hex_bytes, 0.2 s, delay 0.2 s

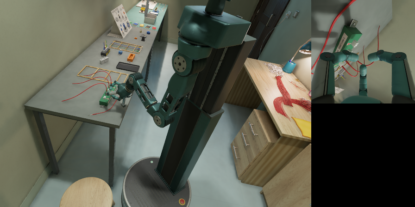R -176 723 950, -83 47 29, -50 -87 -3, 26, tips 0 -21 137, 18 11 137, -18 11 136. Base. Camera 1620, 10 62 78, 99 -16 0

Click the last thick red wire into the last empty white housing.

89C84383B8569695C2D22800800800800800800800800800800800800
